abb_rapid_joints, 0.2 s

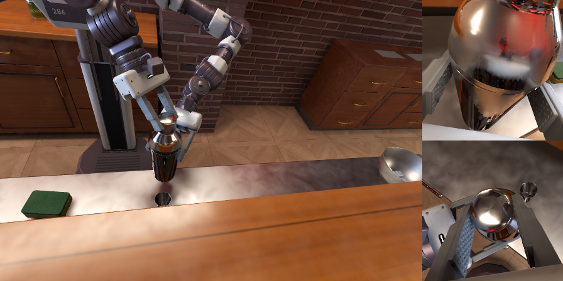R joints 96 -14 -83 64 -64 -17 -65, 593 263 271, 43 45 -78, 75 -67 2, 44. L joints 40 69 -67 112 4 -13 -114, 600 257 172, 84 -46 -30, -49 -87 -4, 79. Torso joints 801. Camera 972 230 632, -64 26 -72, 19 97 17
T_ROB_R: MoveAbsJ [96.2,-14.0,-82.8,64.1,-63.9,-16.9,-64.8], vmax, fine, tool0;
T_ROB_R: g_MoveTo 43.8;
T_ROB_L: MoveAbsJ [40.3,69.0,-67.2,112.2,4.1,-13.3,-114.0], vmax, fine, tool0;
T_ROB_L: g_MoveTo 79.4;
Set_torso [801.2];

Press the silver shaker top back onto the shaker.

T_ROB_R: MoveAbsJ [95.6,-13.8,-82.9,63.3,-63.4,-16.2,-65.4], vmax, fine, tool0;
T_ROB_R: g_MoveTo 34.9;
T_ROB_L: MoveAbsJ [40.2,69.1,-67.2,112.3,4.3,-13.2,-114.0], vmax, fine, tool0;
T_ROB_L: g_MoveTo 70.2;
